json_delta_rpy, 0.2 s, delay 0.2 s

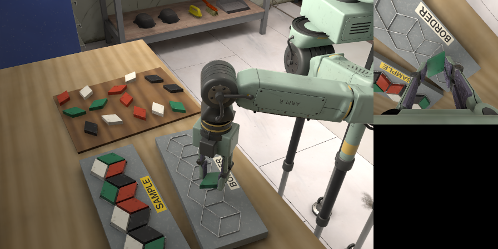R 598 293 99, 0 -1 -100, -76 65 0, 37. Camera 785 835 712, -17 -76 -63, -97 23 0

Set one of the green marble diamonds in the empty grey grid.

{"arm": {"position": {"x": -5.2, "y": 28.3, "z": -10.6}, "rotation": {"roll": 0.0, "pitch": -0.1, "yaw": 5.5}, "grip": 0.00}}
